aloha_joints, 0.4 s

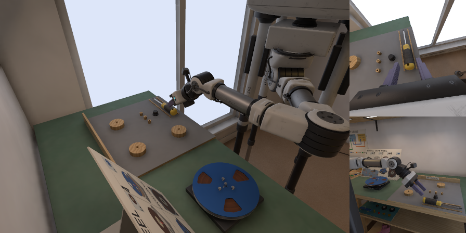R joints -31 91 86 136 83 44 4, 458 -359 82, -23 -71 -67, -95 30 0, 45. Torso joints 547. Camera 1074 124 520, -66 -52 -55, -61 79 -1
[-0.543, 1.596, 1.503, 2.369, 1.447, 0.765, 0.070, 0.41, 0.547]

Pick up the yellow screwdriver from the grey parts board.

[-0.488, 1.572, 1.602, 2.352, 1.573, 0.711, 0.020, 0.41, 0.547]
